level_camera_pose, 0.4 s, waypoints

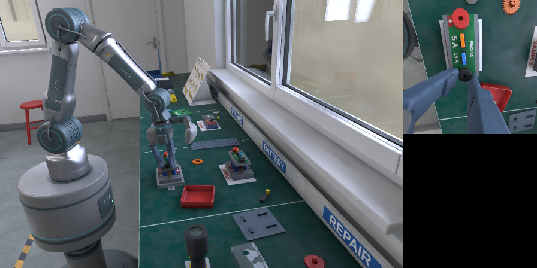R -140 534 983, 9 100 -2, 98 -10 -16, 24. Base. Camera 629, -2 39 92, 100 5 0
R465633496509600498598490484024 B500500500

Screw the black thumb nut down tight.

R463633495508600494576491435039
